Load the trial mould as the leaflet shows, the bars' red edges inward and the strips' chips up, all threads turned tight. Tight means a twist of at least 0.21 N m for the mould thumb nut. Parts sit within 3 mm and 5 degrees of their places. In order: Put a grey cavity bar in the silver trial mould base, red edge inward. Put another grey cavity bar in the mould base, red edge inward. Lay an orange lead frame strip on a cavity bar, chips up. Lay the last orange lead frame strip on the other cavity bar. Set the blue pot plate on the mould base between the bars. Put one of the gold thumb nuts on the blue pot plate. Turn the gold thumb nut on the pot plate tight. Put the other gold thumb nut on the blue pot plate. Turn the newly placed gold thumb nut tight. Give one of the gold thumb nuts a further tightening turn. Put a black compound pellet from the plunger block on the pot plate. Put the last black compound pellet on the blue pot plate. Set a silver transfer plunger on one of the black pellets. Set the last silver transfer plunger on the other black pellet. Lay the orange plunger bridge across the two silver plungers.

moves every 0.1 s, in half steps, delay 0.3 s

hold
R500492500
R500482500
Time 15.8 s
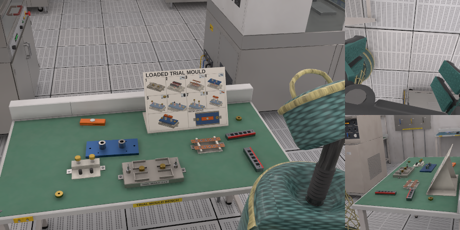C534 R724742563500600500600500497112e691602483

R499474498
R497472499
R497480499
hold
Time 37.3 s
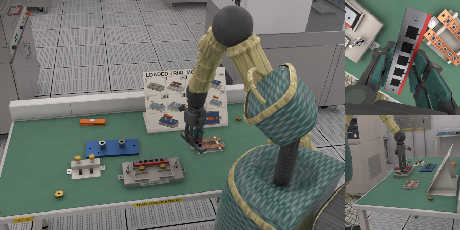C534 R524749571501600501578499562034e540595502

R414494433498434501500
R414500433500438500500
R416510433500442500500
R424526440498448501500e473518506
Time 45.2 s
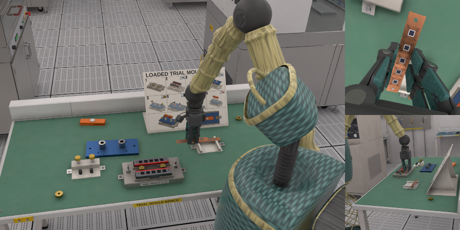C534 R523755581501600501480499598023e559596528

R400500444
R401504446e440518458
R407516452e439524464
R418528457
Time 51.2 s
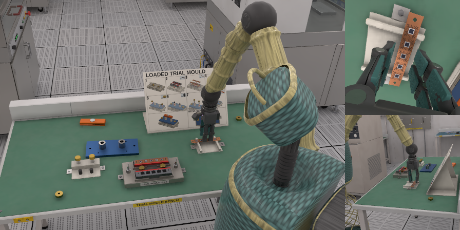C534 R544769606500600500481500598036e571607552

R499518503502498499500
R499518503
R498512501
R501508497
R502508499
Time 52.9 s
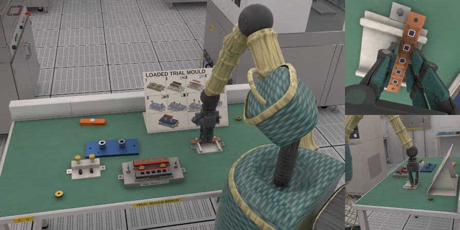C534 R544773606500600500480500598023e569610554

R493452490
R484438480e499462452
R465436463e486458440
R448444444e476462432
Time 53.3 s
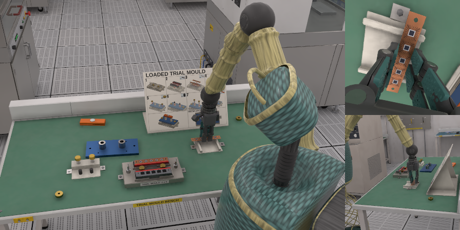C534 R544770606500600500480500598023e570608553

R439460430e469470432
R433474425e464478440
R431486423e460484445
R431494423e458490449
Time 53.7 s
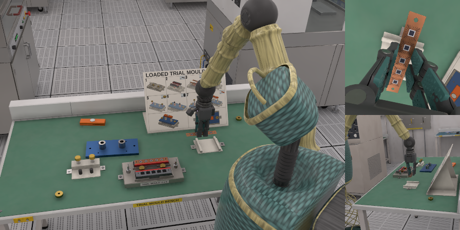C534 R536757597500600501480499598023e567600540

R430496422498502501500e458494449
R430496422e460494447
R430496422e461496446
R430496422e461498446
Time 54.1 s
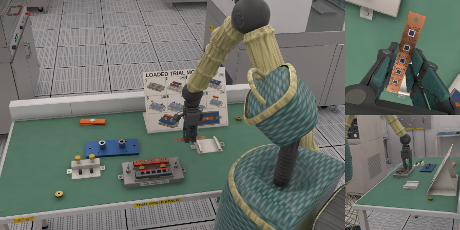C534 R521754580501600501480499598023e558596527

R430498422
R429498423
R429502423
R431508423
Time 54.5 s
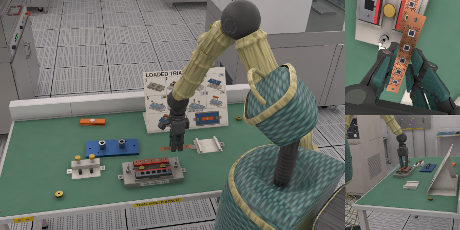C534 R506754564501600501481499598023e548595514

R439522430e456516460
R445534440e454522471
R464538461499500503500
R484534484
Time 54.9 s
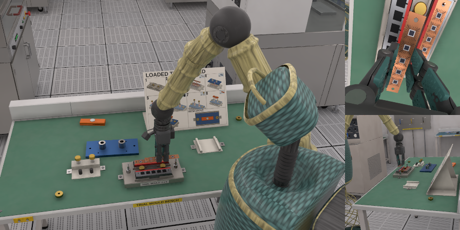C534 R491755548501600501481499598023e539596503

R497520495
hold
hold
hold
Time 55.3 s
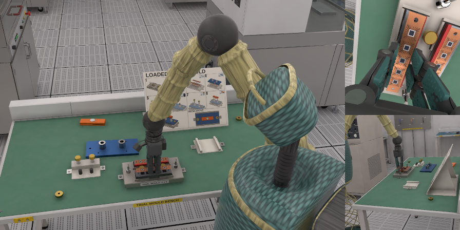C534 R484762541500600501481499598023e531601499

hold
hold
R501500502
R503500501
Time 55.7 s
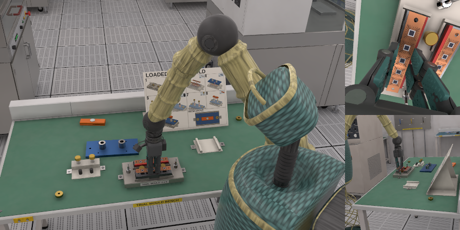C534 R484762541500600501481499598023e531601500

hold
hold
hold
R498506501
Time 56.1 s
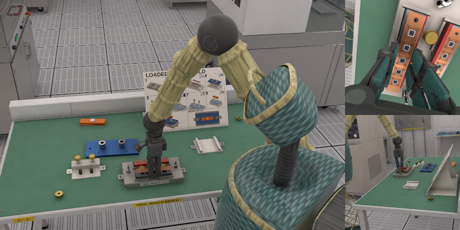C534 R485763541500600501481499598023e531601500

R497514502499498498500
R498516501
R498512501
R500506500
hold
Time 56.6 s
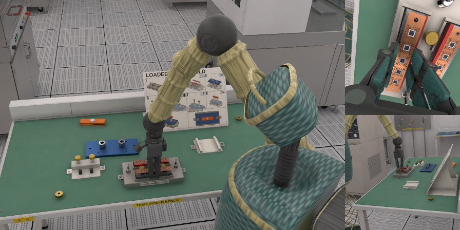C534 R484764541500600500480500598023e530603501

hold
hold
hold
R500500500500500500540
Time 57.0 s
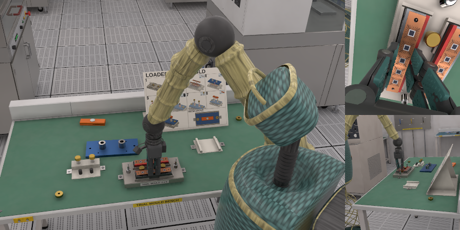C534 R484766541500600500480500598023e529604502

R500500500500500500540
R500502500500500500540
R500500500500500500540
R500500500500500500540
R500500500500500500533
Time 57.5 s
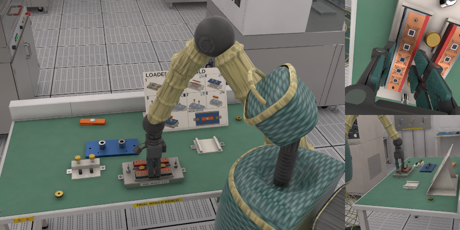C534 R484766541500600500480500598046e529604502

hold
hold
R499492498
R499480498
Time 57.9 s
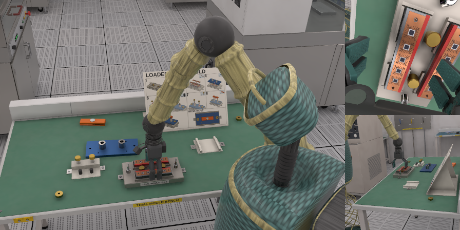C534 R484766541500600500480500598110e529604502

R493468507
R478458522
R459462540498502501500
R441474556e485516513
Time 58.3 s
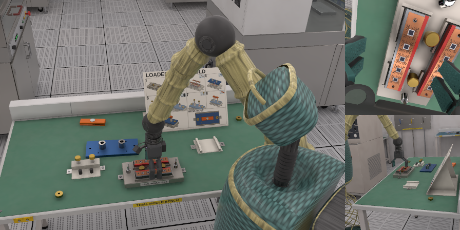C534 R484764541500600500480500598112e530603501

R430488569500502500500e468532521
R424500570e461540531
R425506572500504500500e461546538
R425510572
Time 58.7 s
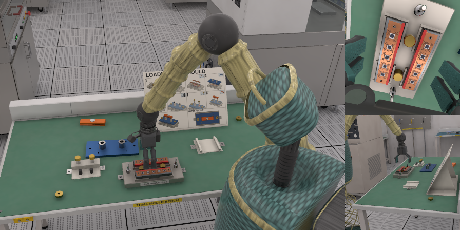C534 R476756549500600499481501598112e530603502

R425510572501502502500
R425510572501502502500
R427514571501504502500
R427520571
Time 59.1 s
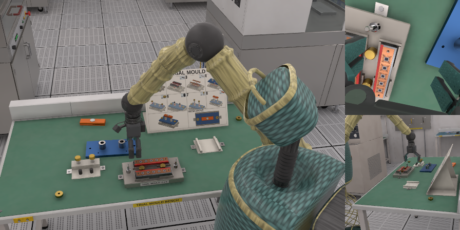C534 R461757565501600499483501599112e522613510

R431528566e459570535
R438538559503502501500e459574532
R453542541e469564528
R472540523502502503500e482544519
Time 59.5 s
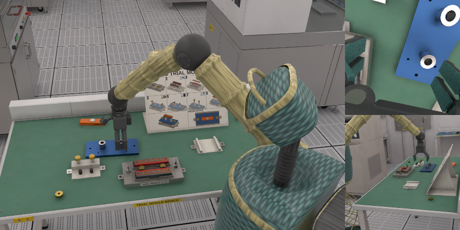C534 R445760581501600499485501599112e514626520

R490526509
R498510501
hold
R500500500500500500500
